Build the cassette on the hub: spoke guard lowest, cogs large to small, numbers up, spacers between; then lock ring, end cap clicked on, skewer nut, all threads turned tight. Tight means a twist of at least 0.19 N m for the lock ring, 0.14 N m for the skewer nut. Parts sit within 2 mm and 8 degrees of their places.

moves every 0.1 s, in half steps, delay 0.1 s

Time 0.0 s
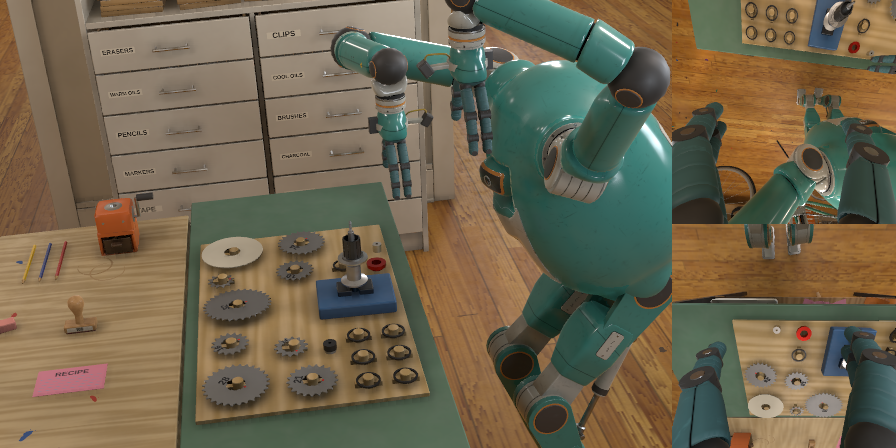C528 R513725724500600500516500401126t500425646i512574647m488574647e495680794 L544669649500600500484500599126t500575645i512426647m488426647e607644627

hold
R500492500e498504498 L502492500e495500493
R502476500500500502500e499504494 L504476501500500502500e493492484
R502458500e504494493 L506460501e495476485
R502448500500500502500e508482491 L506450501500500502500e498462491
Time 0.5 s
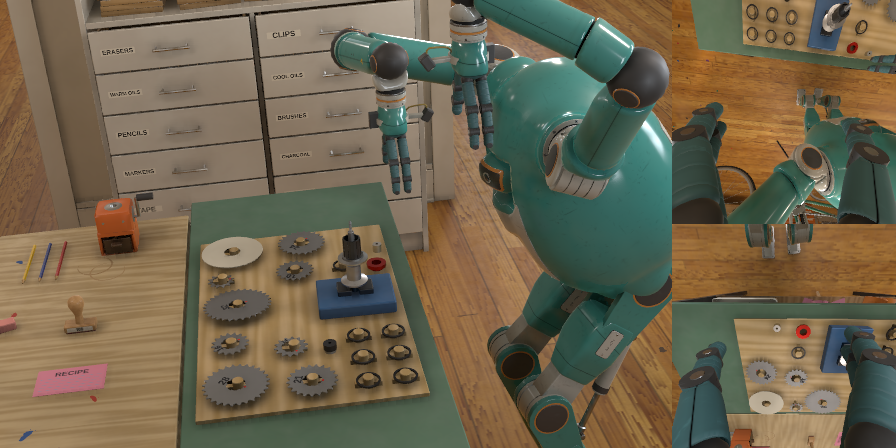C528 R514720724499600500516500401126t500425646i512574647m488574647e495680794 L544665649499600500484500599126t500575645i512426647m488426647e606643625

R502450500e509476494 L502450500e502454498
R500458500e513476497 L500456500e505450503
R498472500500500498500e515482499 L496470499e507450504
R498492500501500496500e512498501 L492490498500500498500e504462501
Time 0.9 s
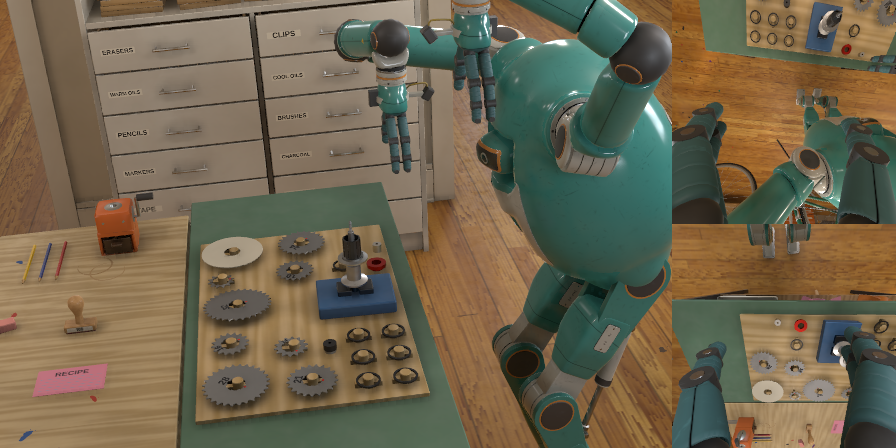C528 R514710724498600500516500401126t500425646i512574647m488574647e498675792 L545654650498600500484500599126t500575645i512426647m488426647e606633625

R498506500e504510499 L492504498e496486497
L495506497500500498500
hold
hold
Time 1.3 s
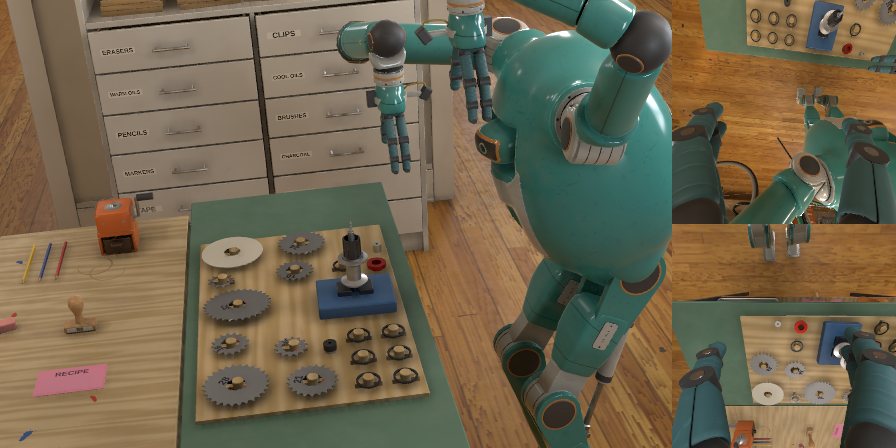C528 R513710724500600500516500401126t500425646i512574647m488574647e499676793 L543654649500600500484500599126t500575645i512426647m488426647e606629625

hold
B500501500
B501503501
B502507503
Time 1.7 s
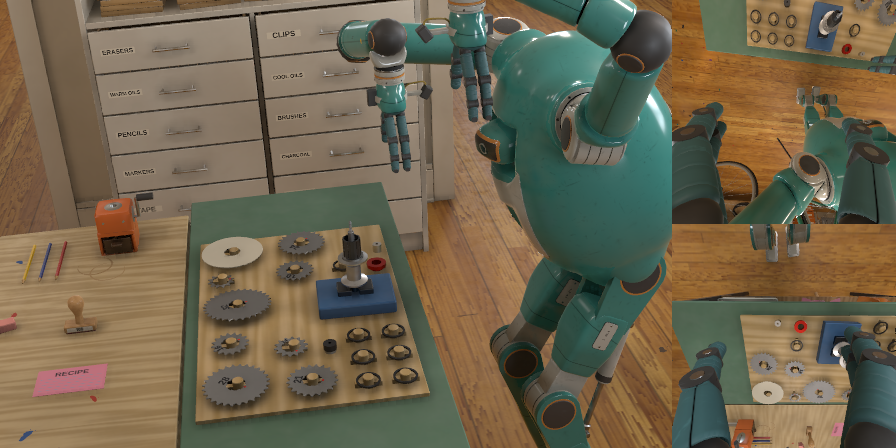C528 R513710724500600500516500401126t500425646i512574647m488574647e499676792 L544654649500600500484500599126t500575645i512426647m488426647e606629625

B504511505
B505514506
B506517507
B506519508
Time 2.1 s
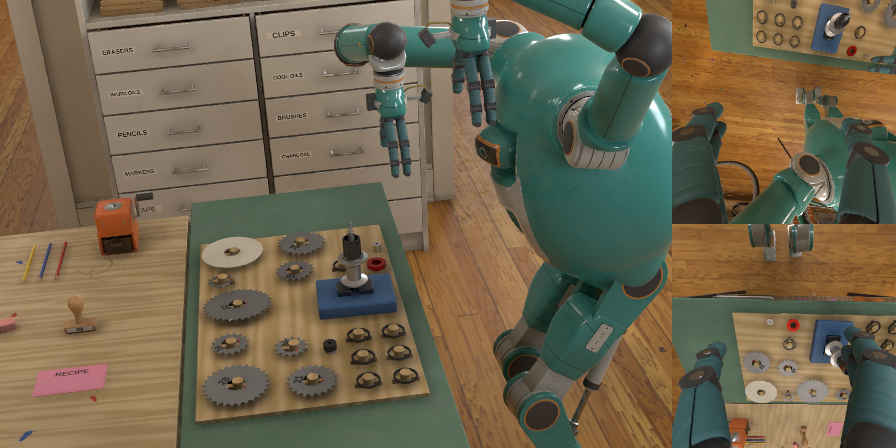C528 R513710717500600500517500402126t500425646i512574647m488574647e497676787 L544654643500600500482500598126t500575645i512426647m488426647e607629620

B507522509
B508525510
L500500498 B510528511
B510530512
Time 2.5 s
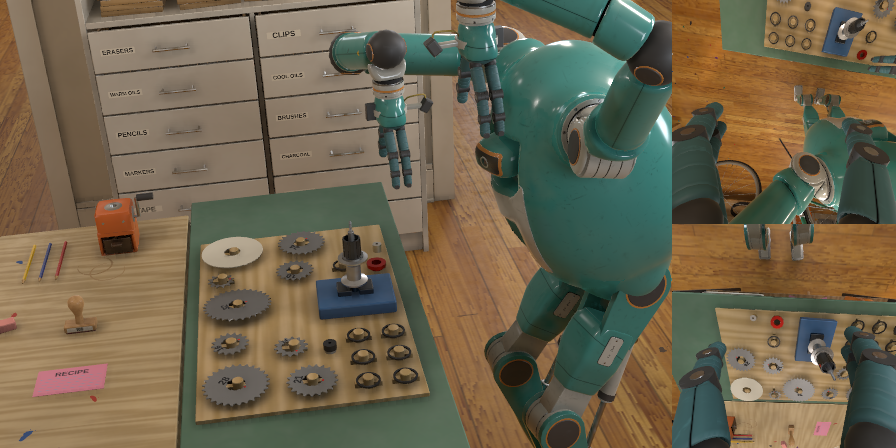C528 R512710704500600500520500402126t500425646i512574647m488574647e495675773 L546654630500600500480500598126t500575645i512426647m488426647e609629610

B510532513
B511534514
B512535515
B512537515
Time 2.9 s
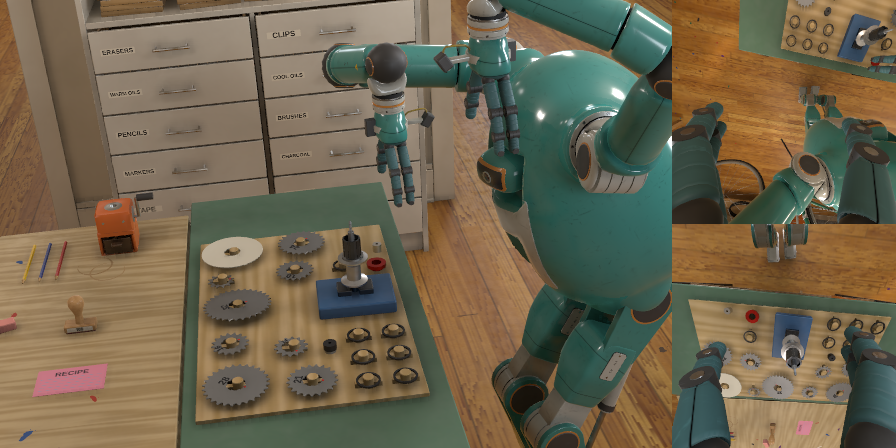C528 R511710685500600500524500403126t500425646i512574647m488574647e491675754 L548654613500600500476500597126t500575645i512426647m488426647e612629596

B512538515
B512538516
B512538516
B513538516
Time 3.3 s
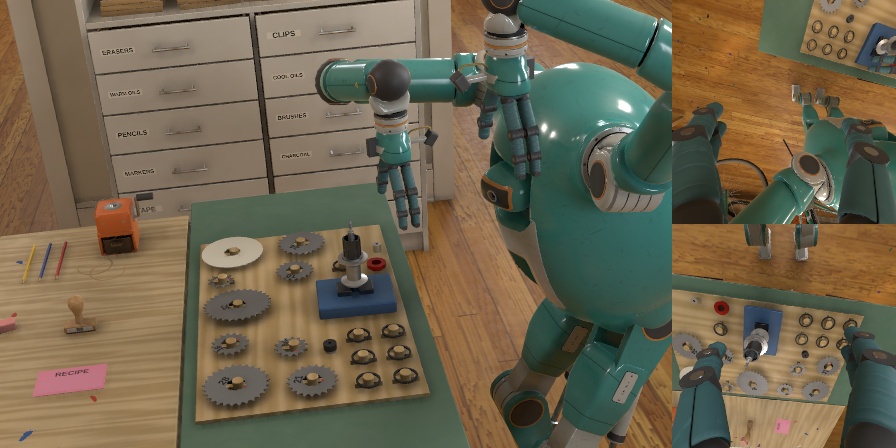C528 R512710662500600500529500404126t500425646i512574647m488574647e488675731 L552654592500600500471500596126t500575645i512426647m488426647e617629579

B513538516
B512538516
B512537515
B512535514
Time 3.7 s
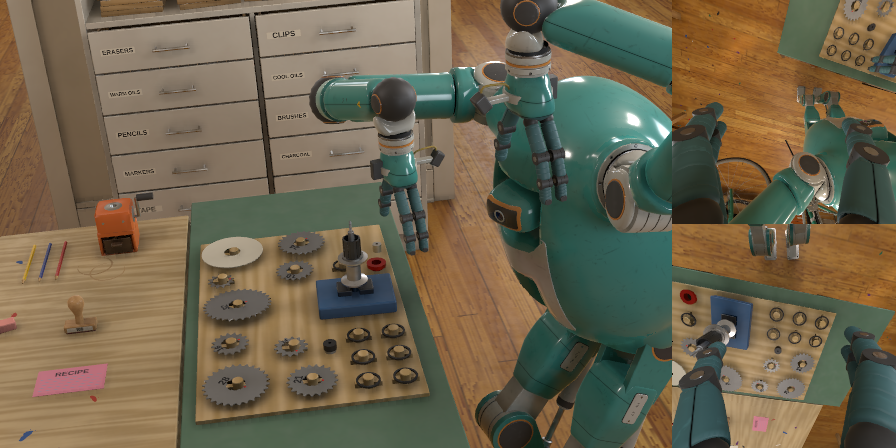C528 R513710640500600500534500406126t500425646i512574647m488574647e486675708 L556654572500600500466500594126t500575645i512426647m488426647e622629562

B511534514
B510532513
B510530512
B509528512
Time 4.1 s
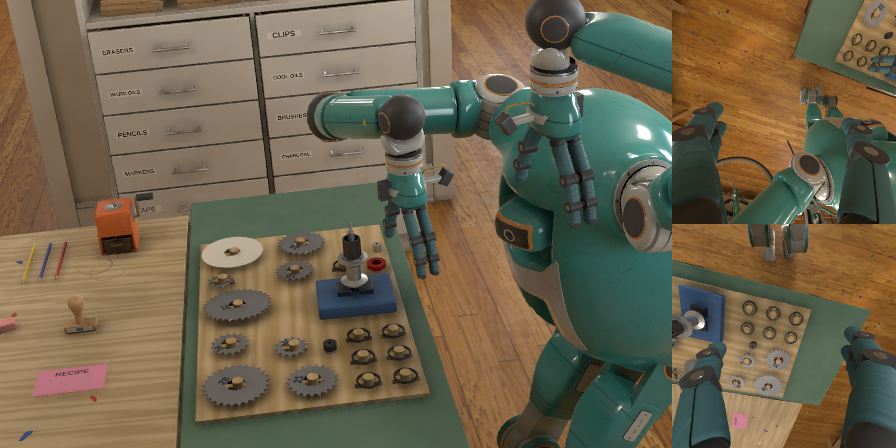C528 R515710621500600500537500407126t500425646i512574647m488574647e486675687 L561654555500600500462500593126t500575645i512426647m488426647e627629547

B508526511
B508523509
B507520508
B506517507
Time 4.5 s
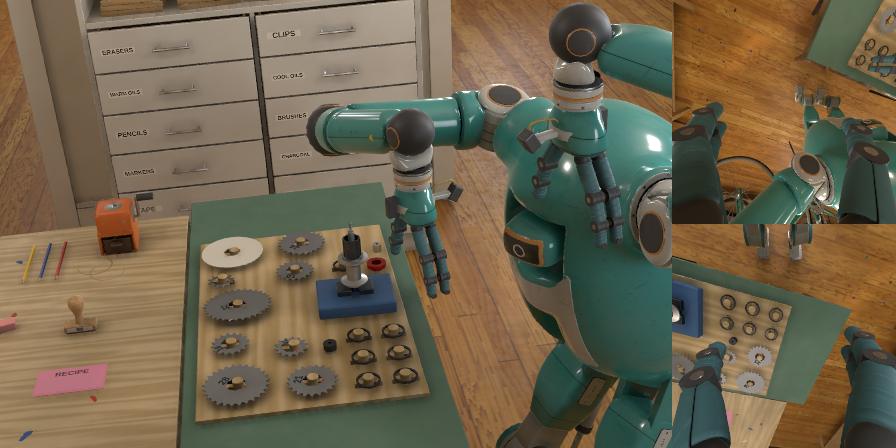C528 R517710607500600500540500409126t500425646i512574647m488574647e486675671 L566654542500600500459500591126t500575645i512426647m488426647e632629536

B505514506
B504511505
B502507503
B501504501
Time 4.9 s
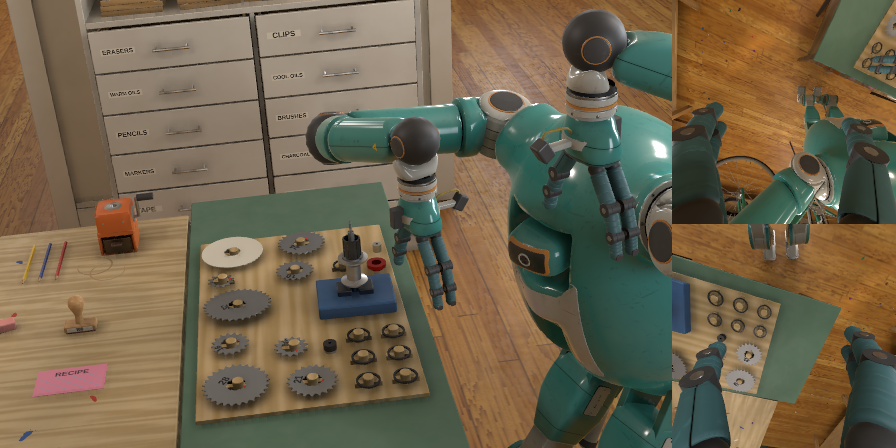C528 R519710599500600500542500409126t500425646i512574647m488574647e486675662 L568654535500600500458500591126t500575645i512426647m488426647e635629529

hold
hold
hold
hold
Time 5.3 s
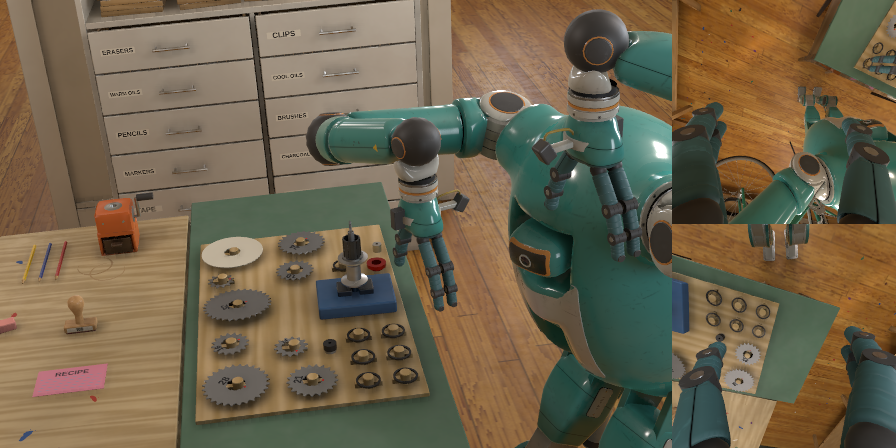C528 R519710599500600500542500409126t500425646i512574647m488574647e486675661 L568654535500600500458500591126t500575645i512426647m488426647e635629529

hold
Rt500499499i500502499m500502499
Rt500492496i500508496m500508496
Rt500482489i500518490m500518490
Rt500477483i500524485m500524485
Rt500480483i500521485m500521485
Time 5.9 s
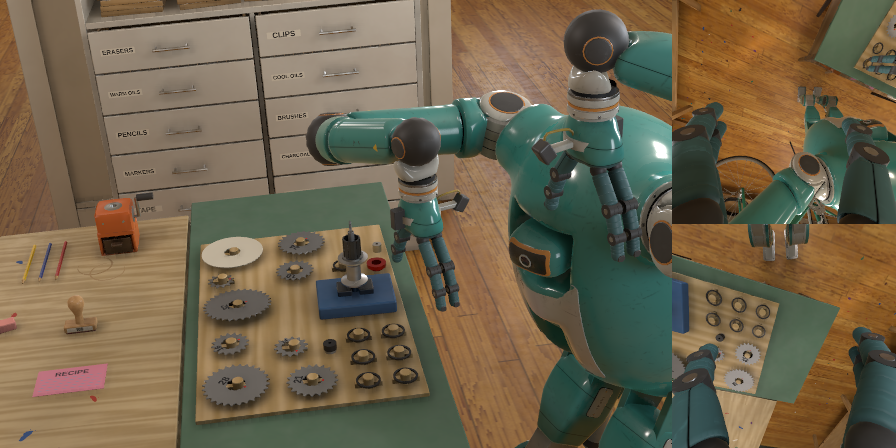C528 R519710599500600500542500409126t500414639i512585641m488585641e486675661 L568654535500600500458500591126t500575645i512426647m488426647e635629529

Rt500488489
hold
Ri500503498m500503498
hold
R495500505t500507507i500491506m500491506
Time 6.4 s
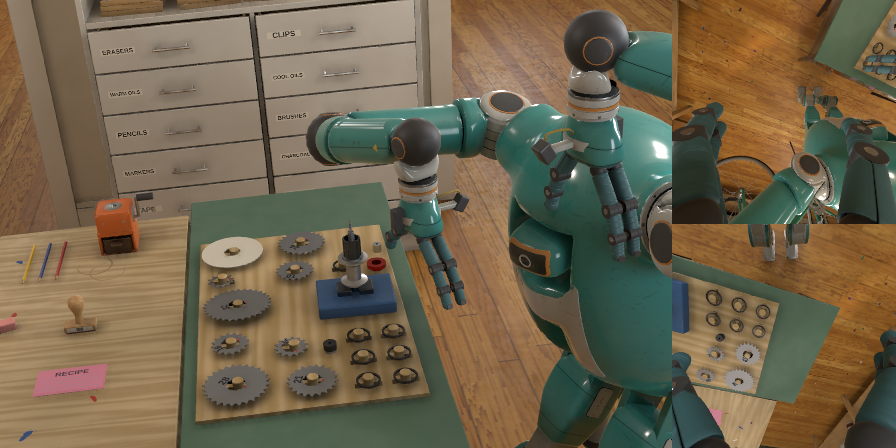C528 R519710599500600500542500409126t500398626i512601629m488601629e486675661 L568654535500600500458500591126t500575645i512426647m488426647e635629529

R486498518t500512510i500487508m500487508e494482527
R471498539500504500500t500512510i500488508m500488508e490462559
R454494564500510500500t500514510i500490506m500490506e491446592
R440494583500516500500t500512509i500488508m500488508e492458617
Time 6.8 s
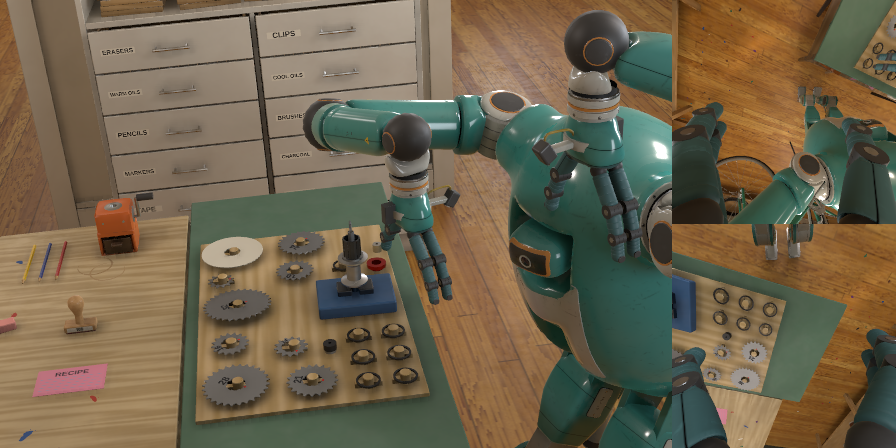C528 R514710605499600500540500408126t500409635i512590637m488590637e485671667 L568654535500600500458500591126t500575645i512426647m488426647e635629528

R431492596498524500500t500502501i500496502m500496502e498480624
R426498601500528498500t500510504i500489505m500489505e505498624
R426496601500530500500t500504502i500495503m500495503
R426498601500530500500t500510505i500493504m500493504
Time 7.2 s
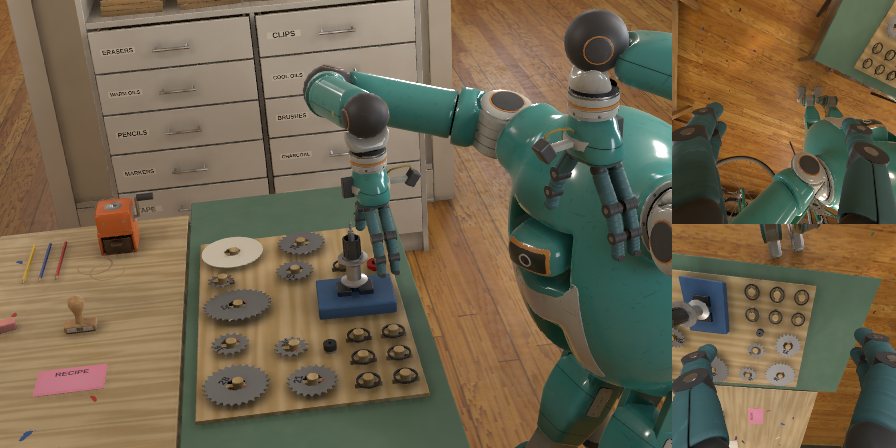C528 R499708626500600499522499403126t500419641i512580642m488580642e485666694 L568654535500600500458500591126t500575645i512426647m488426647e635629529

R428498601502530500500t500520507i500486505m500486505
R428502601502530500500t500499500i500500501m500500501
R426502601500530500500
R426504601500530500500i500507498m500507498
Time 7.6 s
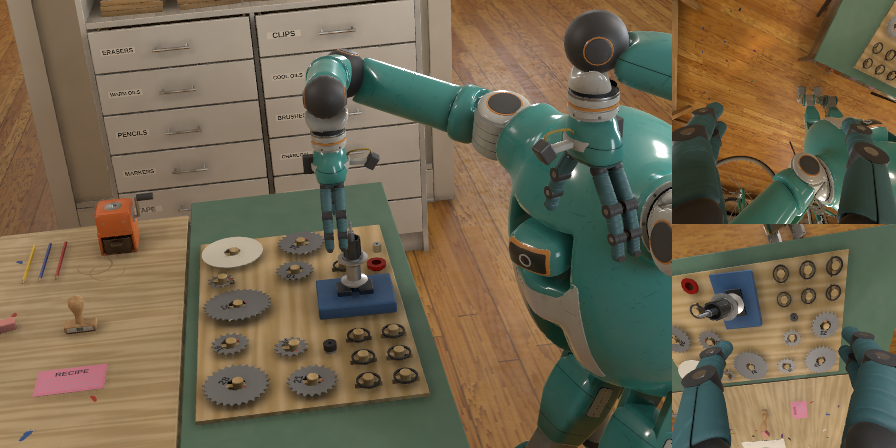C528 R483708649500600499499499400126t500429646i512573646m488573646e491667718 L568654535500600500458500591126t500575645i512426647m488426647e635629529

R426506601502530500500
R428510601502530500500e543492556
R428512601502530500500e541488547
R428514599502530502500e533496538
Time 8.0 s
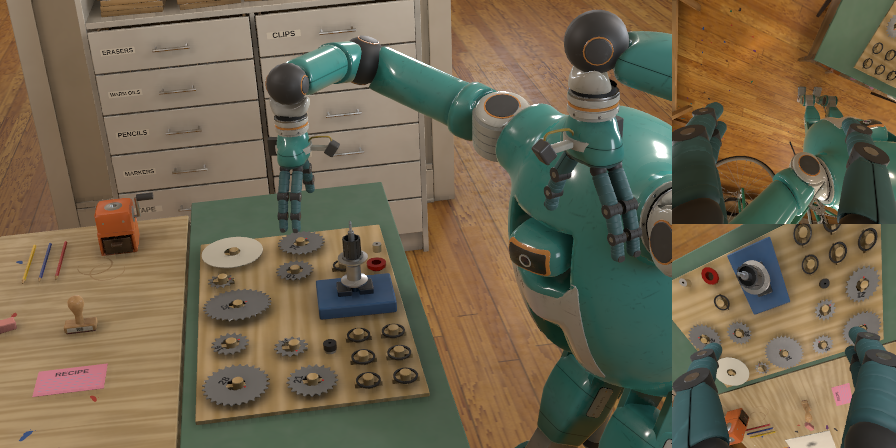C528 R467710671501600499476499403126t500421643i512578645m488578645e501666734 L568654535500600500458500591126t500575645i512426647m488426647e635629528

R428516599500530502500
R428522599500530500500
R428528599502530500500
R430532598502530502500
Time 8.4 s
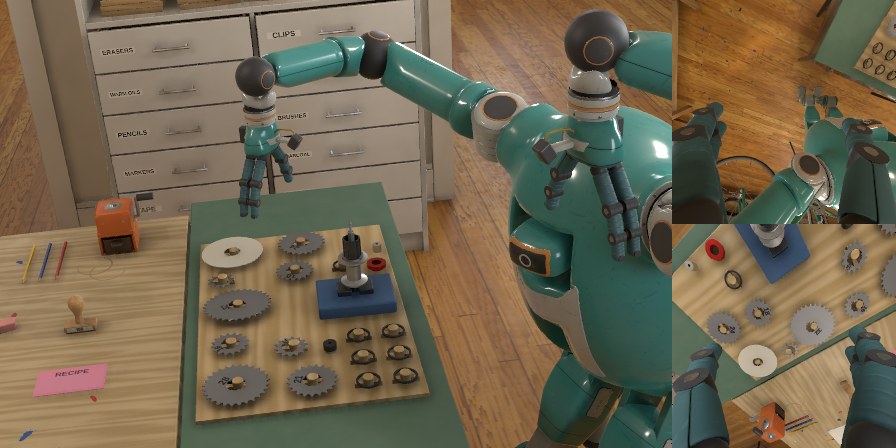C528 R451714693501600499454499411126t500421643i512578645m488578645e507666741 L568654535500600500458500591126t500575645i512426647m488426647e635629529

R433538596502530502500
R434546592502530502500
R436558589502530502500
R442570582502530500500
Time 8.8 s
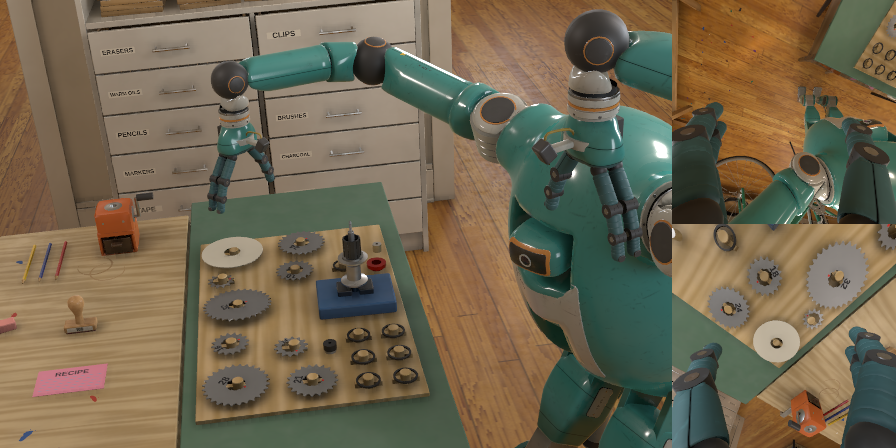C528 R436723715500600499435499424126t500421643i512578645m488578645e506669741 L568654535500600500458500591126t500575645i512426647m488426647e635629529

R448584571500530500500
R458598555500524502500
R472608537502516502500
R484604519502510502500
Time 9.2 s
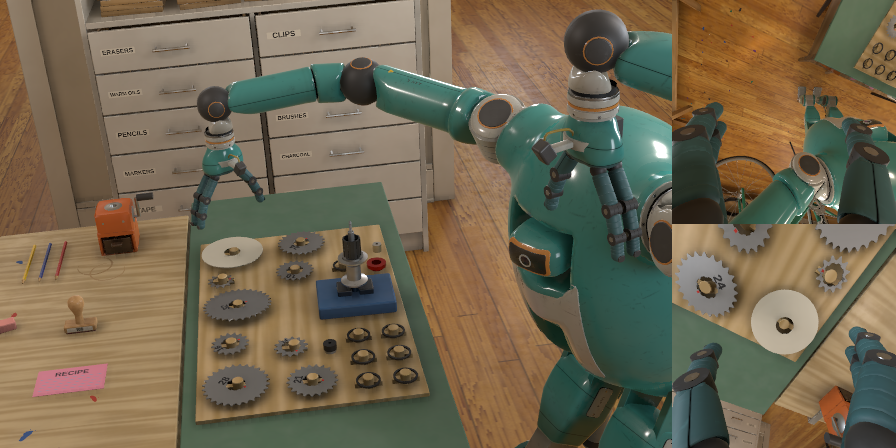C528 R426742730500600499421499439126t500421643i512578645m488578645e501678737 L568654535500600500458500591126t500575645i512426647m488426647e635629529

R495582505
R500554498e495518497
R500532498e496508497
R498516498e496504497
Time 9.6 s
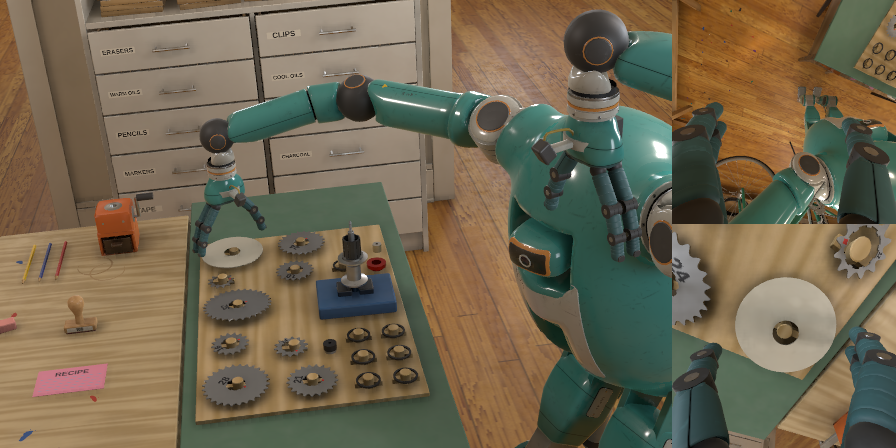C528 R425758731499600499419499441126t500421643i512578645m488578645e498686735 L568654535500600500458500591126t500575645i512426647m488426647e635629528

hold
hold
hold
hold
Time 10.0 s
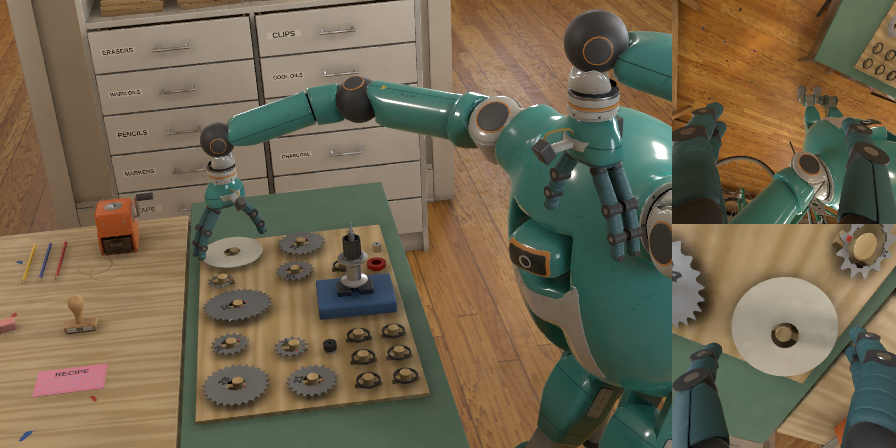C528 R424760731499600499419499441126t500421643i512578645m488578645e498687734 L568654535500600500458500591126t500575645i512426647m488426647e635629529

hold
R500502498
R501504496
R499506494
R499510494
R501510496
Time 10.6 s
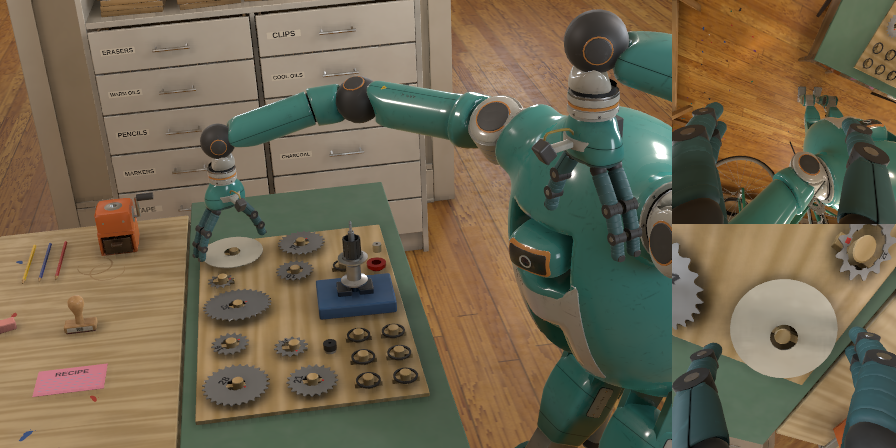C528 R424760730499600499419498441126t500421643i512578645m488578645e498687734 L568654535500600500458500591126t500575645i512426647m488426647e635629529

R500498500
hold
hold
hold
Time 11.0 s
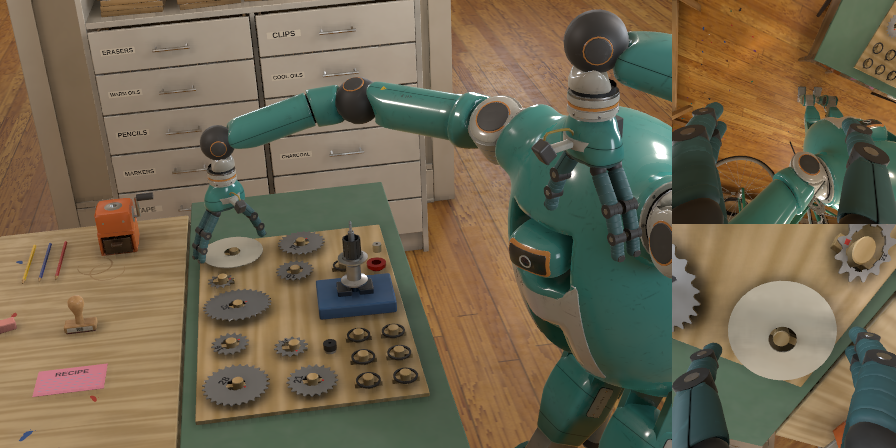C528 R424761730499600499419498441126t500421643i512578645m488578645e498687734 L568654535500600500458500591126t500575645i512426647m488426647e635629529

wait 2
R500498500t500503502i500497502m500497502
Rt500509502i500494502m500494502
R500498500i500493502m500493502
Rt500504501i500493501m500493501
Ri500499500m500499500
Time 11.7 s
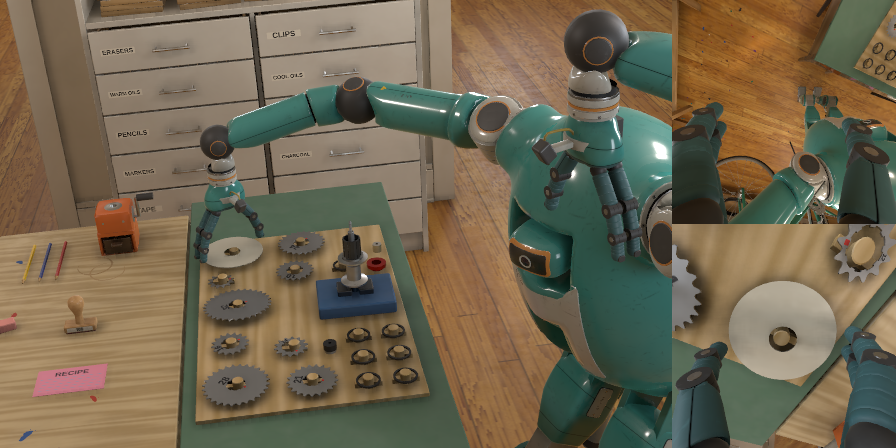C528 R424760730499600499419499441126t500428645i512572647m488572647e498687734 L568654535500600500458500591126t500575645i512426647m488426647e635629529

Rt500504502i500498501m500498501
Rt500502500i500499500m500499500
Rt500503501i500497501m500497501
Rt500505501i500494501m500494501
Rt500499499i500500499m500500499
Rt500502500i500499500m500499500
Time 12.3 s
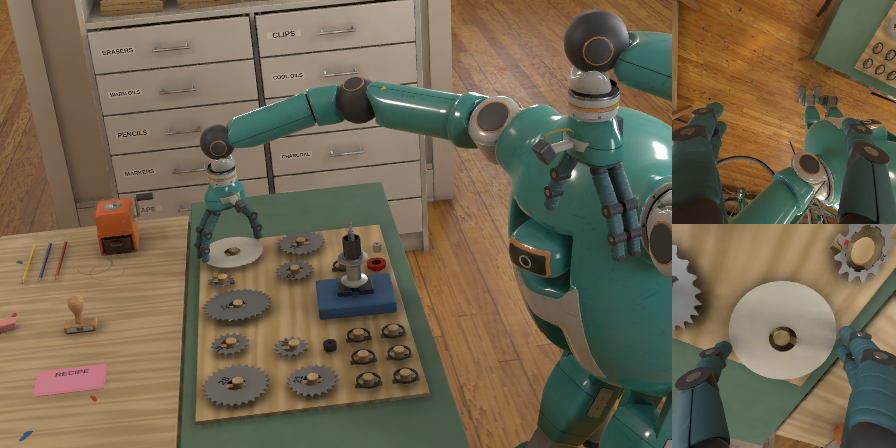C528 R424760730499600499419498441116t500433647i512566648m488566648e498687734 L568654535500600500458500591126t500575645i512426647m488426647e635629529

Rt500496499i500503499m500503499
Ri500502499m500502499
hold
Rt500495499i500505499m500505499
Rt500491498i500510498m500510498
Rt500492498
Rt500495498
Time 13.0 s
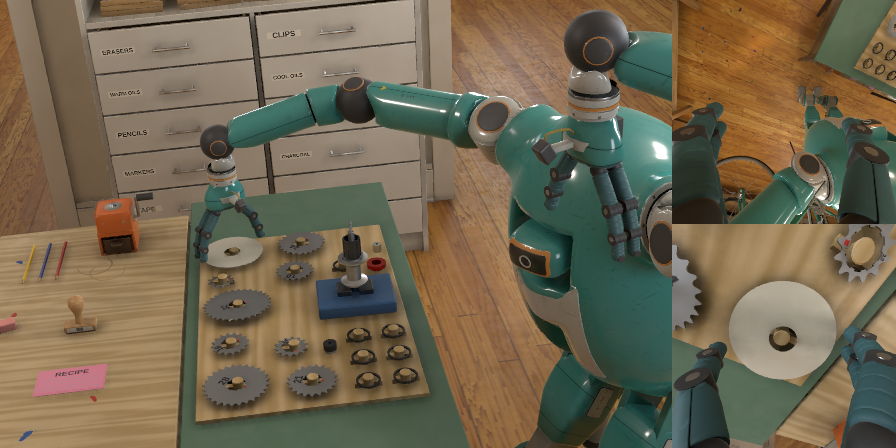C528 R424760730499600499419498441126t500424645i512575646m488575646e498687734 L568654535500600500458500591126t500575645i512426647m488426647e635629529

hold
hold
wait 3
R500504500
R500508500
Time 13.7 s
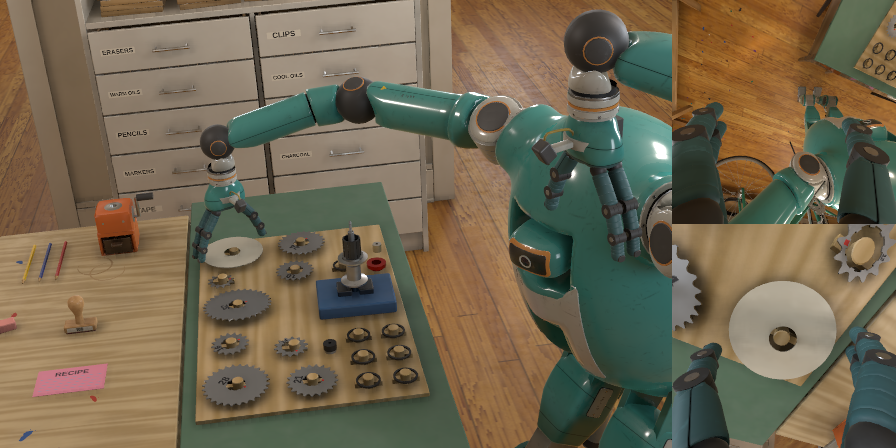C528 R424760730499600499419498441126t500421643i512578645m488578645e498687734 L568654535500600500458500591126t500575645i512426647m488426647e635629529

R500508500
R500508500
R500510500
R502510500
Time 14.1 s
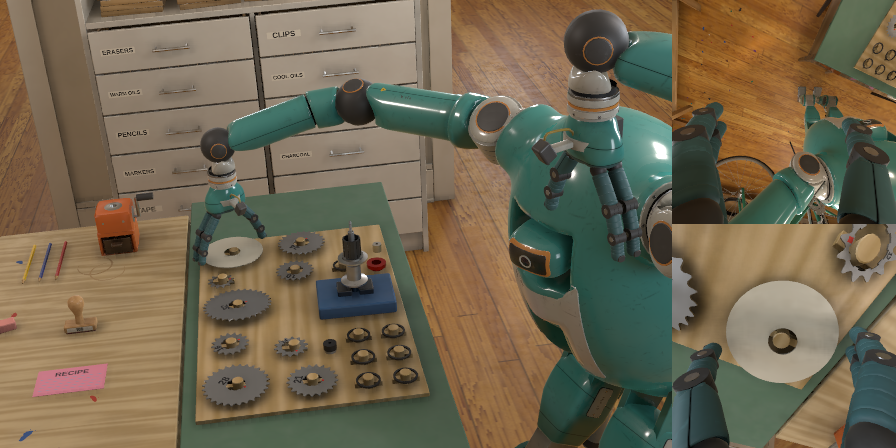C528 R424762730499600499419498441126t500421643i512578645m488578645e498688734 L568654535500600500458500591126t500575645i512426647m488426647e635629529

R500508500
R500508500
R500508500
R500508500
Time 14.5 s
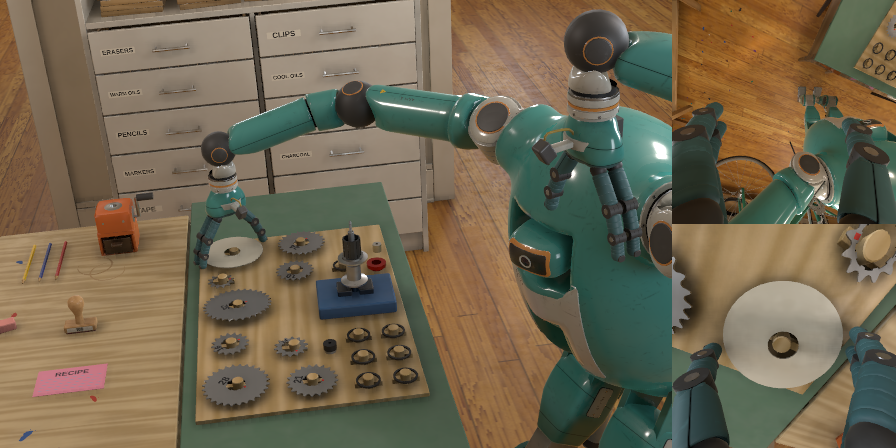C528 R425764730499600499419499441126t500421643i512578645m488578645e497689734 L568654535500600500458500591126t500575645i512426647m488426647e635629529

R500508500
R500506500
R500504500
R500504500
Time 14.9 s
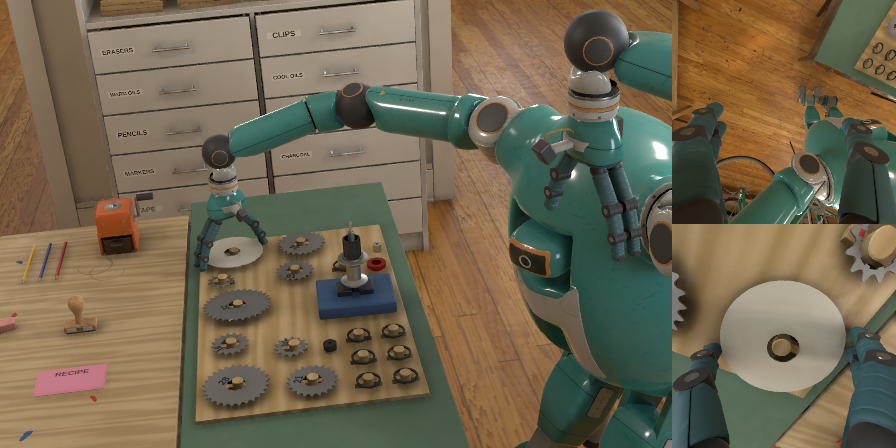C528 R424766730499600499419498441126t500421643i512578645m488578645e497690733 L568654535500600500458500591126t500575645i512426647m488426647e635629529

R500506500
Rt500505503i500496502m500496502
R500500500i500495502
Rt500506503i500495502
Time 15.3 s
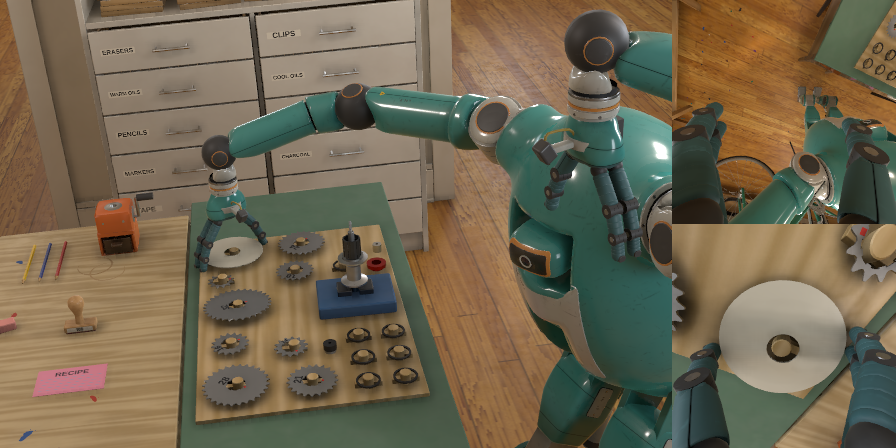C528 R424766730499600499419499441126t500421644i512578645m488577645e497690733 L568654535500600500458500591126t500575645i512426647m488426647e635629529

Rt500506503i500495502m500497501
Rt500506502m500497501
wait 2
R500504500500500500500t500506500i500494500m500494500
Ri500495500m500495500
Rt500502501i500499501m500499501
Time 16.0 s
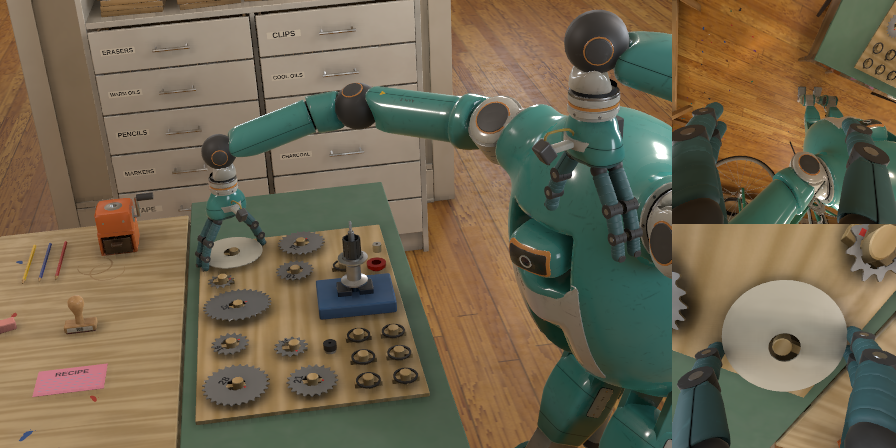C528 R425766730499600499419499441126t500426645i512573647m488573647e497690733 L568654535500600500458500591126t500575645i512426647m488426647e635629528

Rt500506503i500497502m500497502
Rt500511504i500493503m500493503
Rt500512504i500491503m500491503
Rt500512504i500491503m500491503
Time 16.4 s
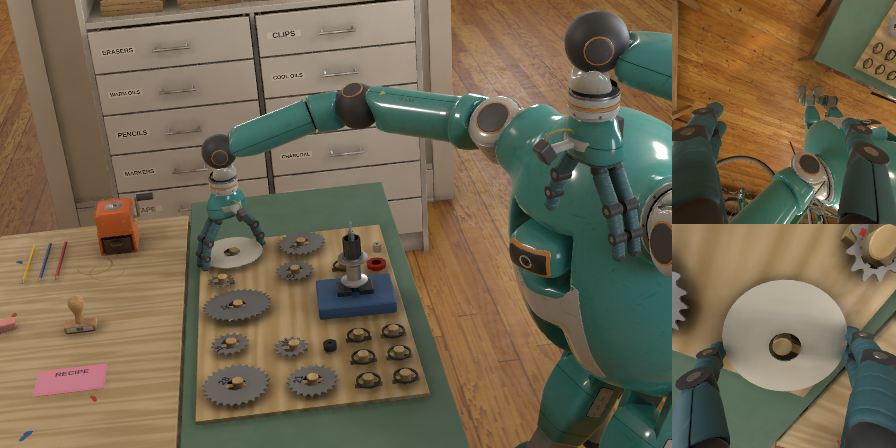C528 R425765730499600499419499441126t500427646i512572647m488572647e497690733 L568654535500600500458500591126t500575645i512426647m488426647e635629529

Rt500512503
Ri500491502
hold
hold
R500488498
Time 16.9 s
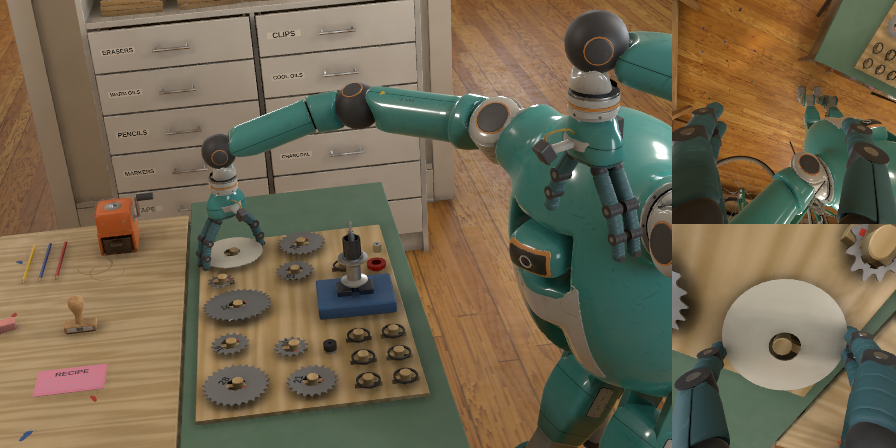C528 R425765730499600499419499441125t500428646i512571647m488571647e497690733 L568654535500600500458500591126t500575645i512426647m488426647e635629528

R501468496
R510436492
R525412481
R546408465
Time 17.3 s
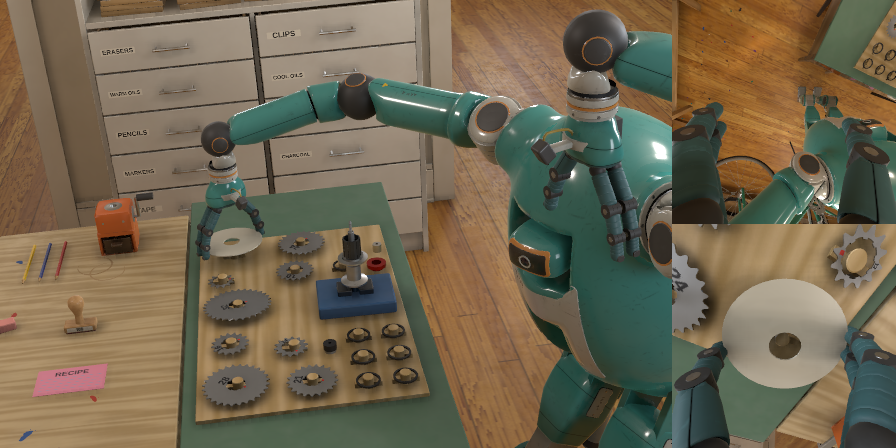C528 R426755728499600499419499441125t500429646i512571647m488571647e499686735 L568654535500600500458500591126t500575645i512426647m488426647e635629529

R564414448
R574422440
R579428435
R584434432
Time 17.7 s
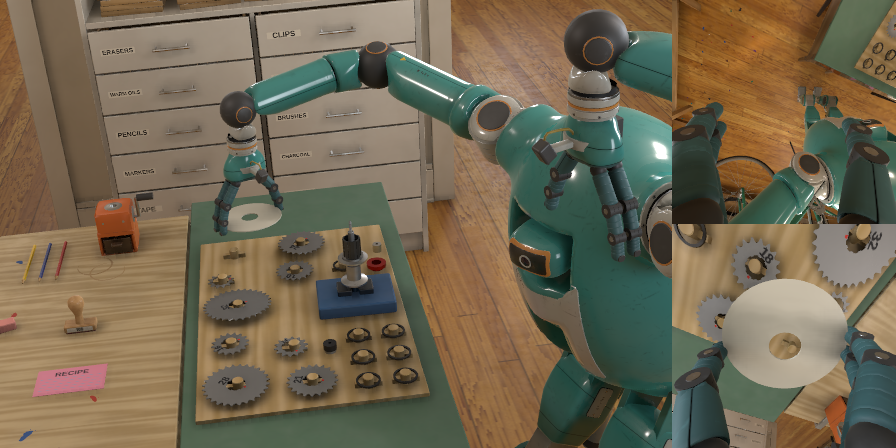C528 R441737717498600500419499441125t500429646i512571647m488571647e509673744 L568654535500600500458500591126t500575645i512426647m488426647e635629529

R586438430
R586442430
R589446429496502497500
R591452427
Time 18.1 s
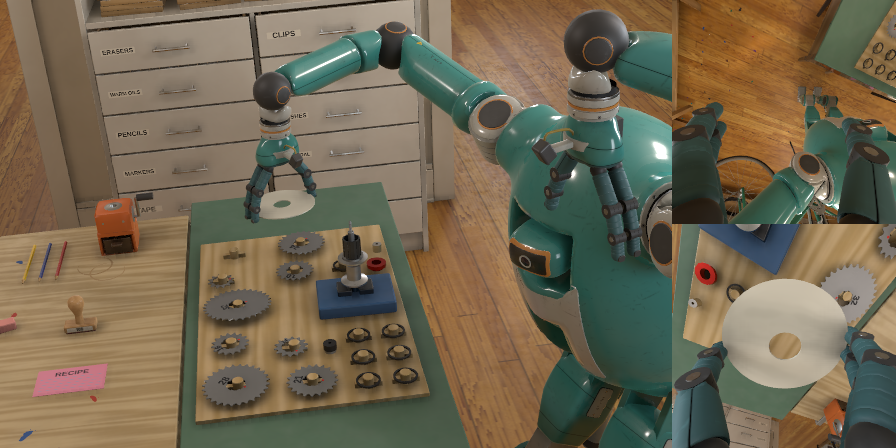C528 R460724702498600500419499441125t500429646i512571647m488571647e517665749 L568654535500600500458500591126t500575645i512426647m488426647e635629529

R593458426
R594474424
R592492423
R577518436
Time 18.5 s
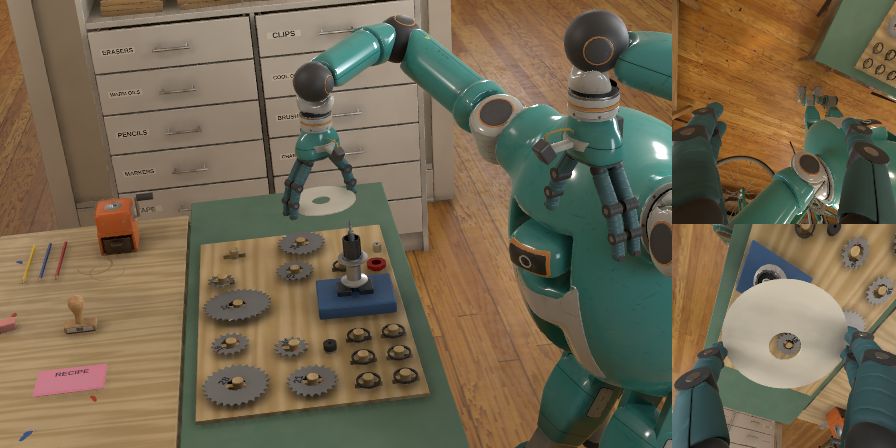C528 R481717685498600500419499442125t500429646i512571647m488571647e520662749 L568654535500600500458500591126t500575645i512426647m488426647e635629529

R555542454
R530554476i500490503m500492502
R510554492
R502538498
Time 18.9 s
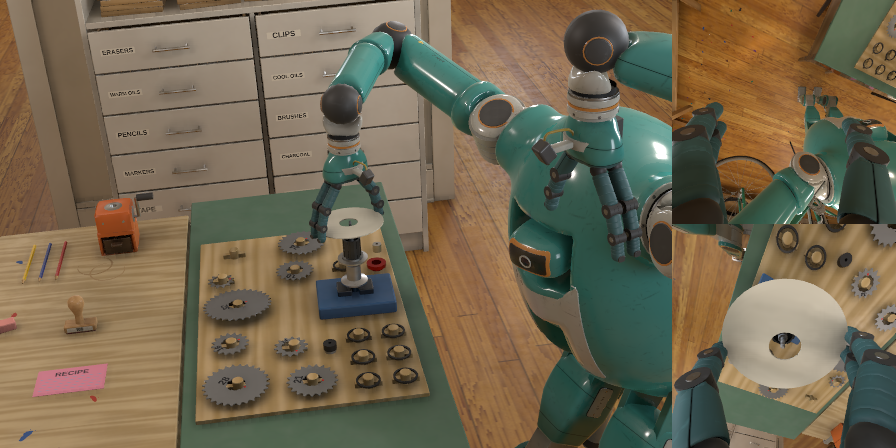C528 R491726677499600500419499442125t500429646i512571647m488571647e516664747 L568654535500600500458500591126t500575645i512426647m488426647e635629529

R500522498
R500510500
hold
hold
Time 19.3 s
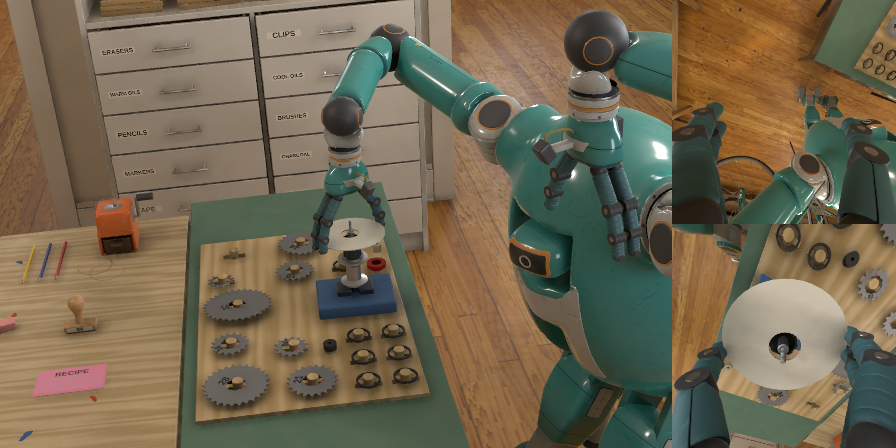C528 R491730677499600500419499442125t500429646i512570647m488570647e515665747 L568654535500600500458500591126t500575645i512426647m488426647e635629529

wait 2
R502508500
R504514501
R502512502
R498506500
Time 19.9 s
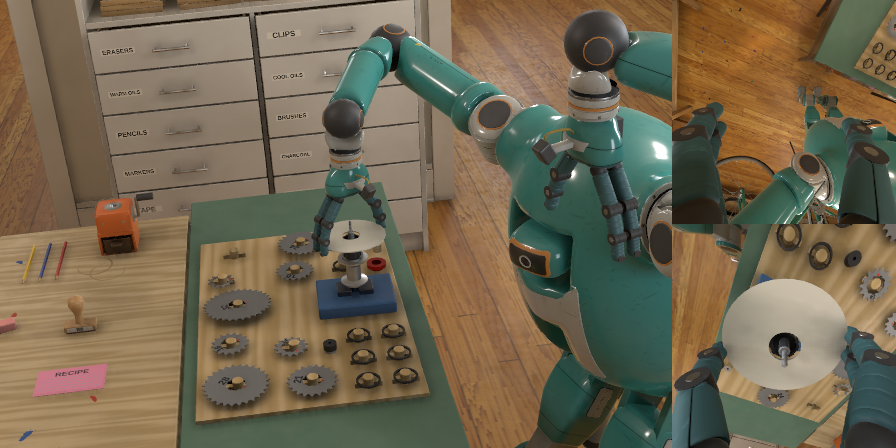C528 R491732677499600499419499442125t500429646i512570647m488570647e515665748 L568654535500600500458500591126t500575645i512426647m488426647e635629528

R500502498
hold
R502500502
R501500504
